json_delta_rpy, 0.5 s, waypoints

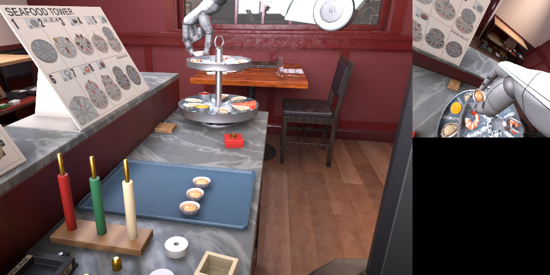R 406 -572 279, -4 7 -100, 54 -84 -9, 20, tips 19 29 149, 20 83 150, 8 54 76, -13 52 67. Base. Camera 959 430 404, -47 -81 -36, -86 50 0

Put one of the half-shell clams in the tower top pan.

{"arm": {"position": {"x": -16.4, "y": -32.1, "z": -16.0}, "rotation": {"roll": 0.2, "pitch": 0.2, "yaw": 3.5}, "grip": 0.04, "thumb": {"thumb_x": 1.3, "thumb_y": 9.0, "thumb_z": -2.1}, "index": {"index_x": 1.0, "index_y": -8.3, "index_z": -1.7}, "middle": {"middle_x": 0.0, "middle_y": 0.0, "middle_z": -0.1}, "ring": {"ring_x": 0.0, "ring_y": 0.0, "ring_z": -0.1}}}
